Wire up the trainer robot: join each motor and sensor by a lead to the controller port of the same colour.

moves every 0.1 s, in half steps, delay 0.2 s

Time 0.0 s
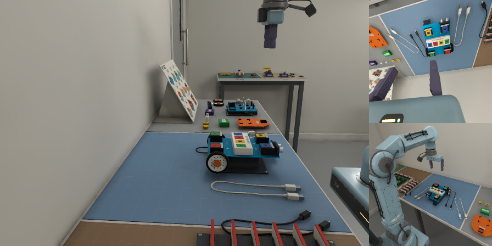C516 R559505456500600500492500400072e641462448

hold
R500504500
R500514500e500512500
R500526500e500528500
R500536500e500540500
R500546500e500544500
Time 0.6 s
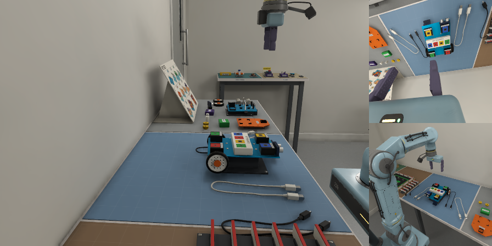C516 R559509456500600500492500400072e641465448

R500554500e500544500
R500550500e500542500
R500542500e500542500
R500538500e500540500
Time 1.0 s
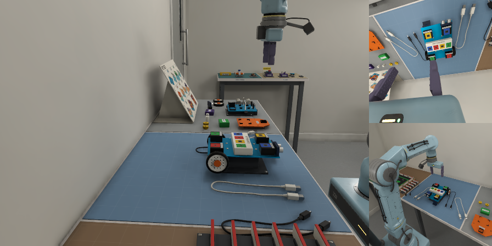C516 R559518456500600500492500400072e641472448

R500542500e500540500
R500542500e500540500
R500540500e500542500
R500540500e500542500
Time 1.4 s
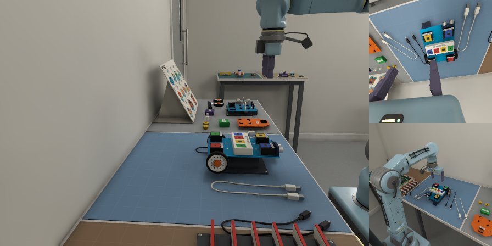C516 R559527456500600500492500400072e641481448

R500540500e500540500
R500538500e500540500
R500540500e500542500
R500542500e500542500
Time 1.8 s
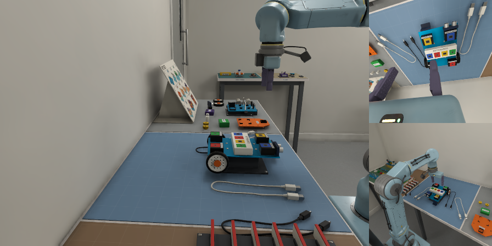C516 R559536456500600500492500400072e641490448

R500536500e500540500
R500526500e500540500
hold
R500502500
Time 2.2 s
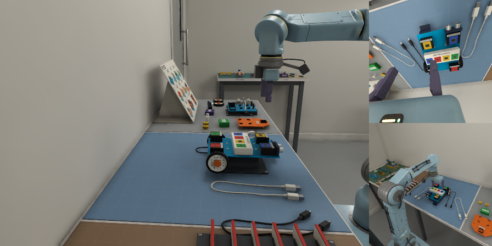C516 R559544456500600500492500400072e641499448

hold
hold
hold
R495518511500496494460
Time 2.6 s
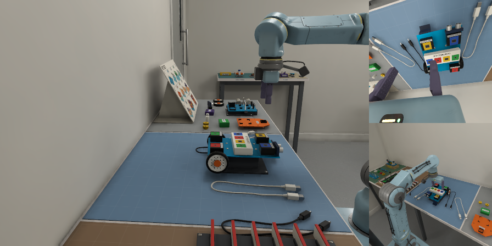C516 R559545456500600500492500400072e641502448

R489536523500494489460
R483558539501492482460
R479570549502488477461
R476580554502486474500
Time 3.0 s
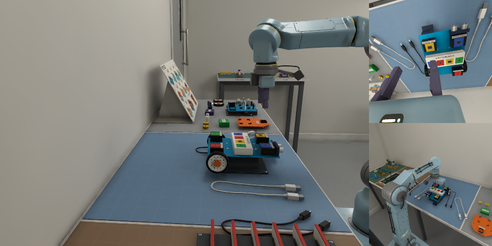C516 R558551459506600500496500400056e638502449

R479584554501484473500
R483582550499486475500
R490572543501488479500
R498556528502490483500
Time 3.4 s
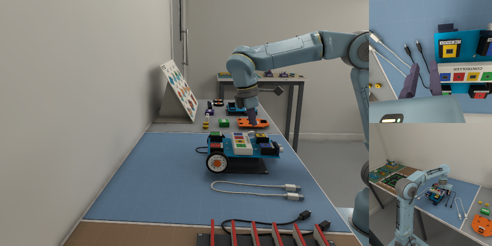C516 R553568471526597502507500400023e622506452

R503536514503494489500
R504518504500496494500
R503508503500498497500
hold
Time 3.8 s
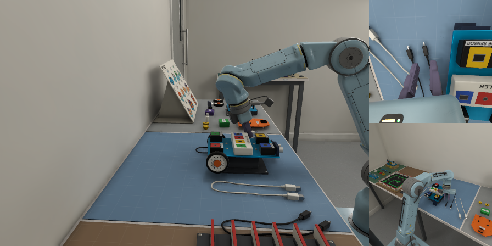C516 R553579476537593505513500401023e612510454

R500502500
hold
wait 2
R504510501
R510524504
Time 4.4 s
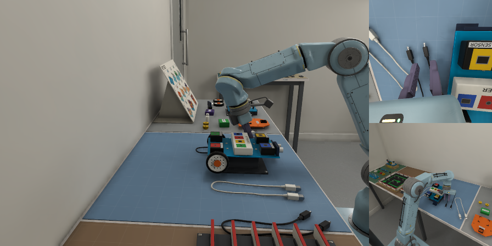C516 R553580477537593505514500401023e611511454

R516536507
R516540507
R514536505
R511528503
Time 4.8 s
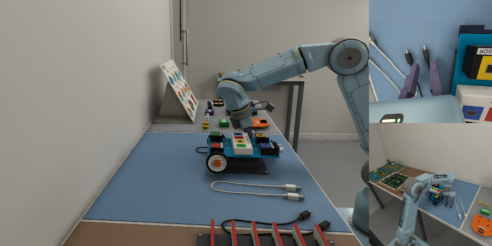C516 R555584477537593505514500401023e611511454

R509520503
R504512501
hold
hold
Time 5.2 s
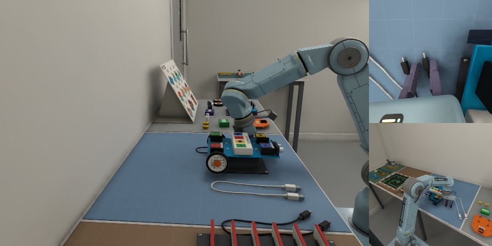C516 R558591478537593505514500401023e611511455

R500500500500500500477
hold
hold
hold
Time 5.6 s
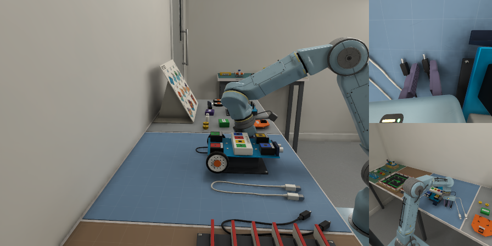C516 R558592478537593505514500401021e611511455

hold
hold
hold
hold
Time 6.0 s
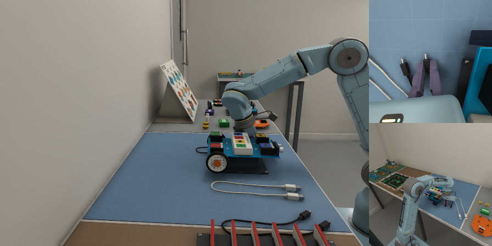C516 R558592478537593505514500401011e611511455

R499486499504504504500
R496472499507510510500
R493460496510516515500
R491458495515518519500
R491458492519522521500
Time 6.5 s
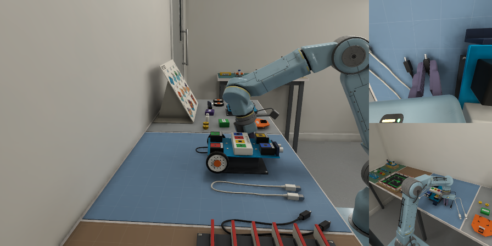C516 R557588478533594507508504400011e614510454

R491462492519524521500
R491466489518524522500
R493466487519522524500
R490466485520524522500
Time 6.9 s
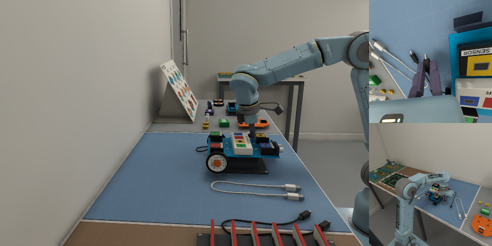C516 R555579476520597515490518402011e621506451

R488468481519524521500
R488468478519522521500
R487466474520524522500
R485466469520524522500
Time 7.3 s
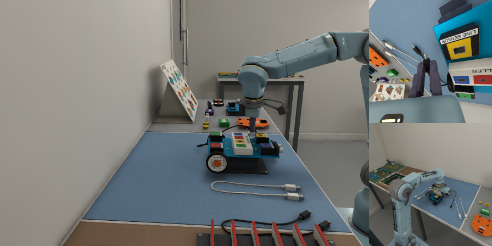C516 R553571472506595529467529410011e630504448

R485468466522522521500
R485466464522524521500
R483464462522524521500
R483466462520522519500
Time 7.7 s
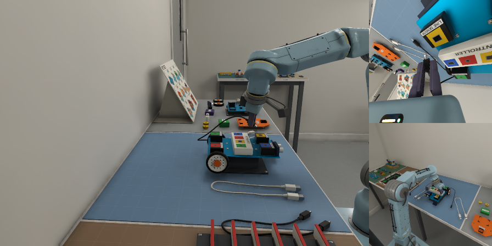C516 R550564466498591542449536422011e632503446

R485466461519524521500
R485466464520524522500
R486466465520522522500
R486468465520522522500
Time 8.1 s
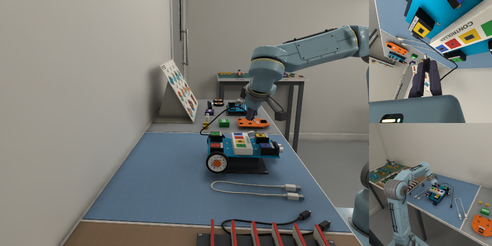C516 R546555456493581558428537441011e630504441

R486472468520524519500
R485478469520524519500
R485480469520524522500
R485486469520522522500
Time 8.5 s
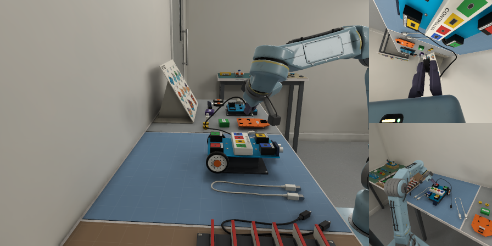C516 R543549450492571570415533458011e627505438

R485492469520522519500
R485496469522524521500
R484500471520524522500
R484506476519522521500
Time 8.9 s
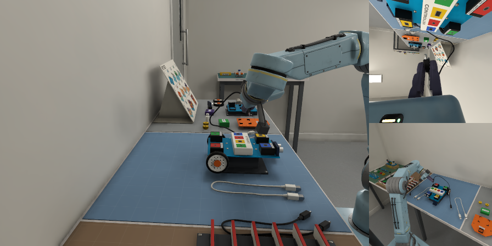C516 R540547443495558581405523478011e620508431

R487512482520522519500
R491514489520522519500
R494516492517518516500
R497514500512514511500
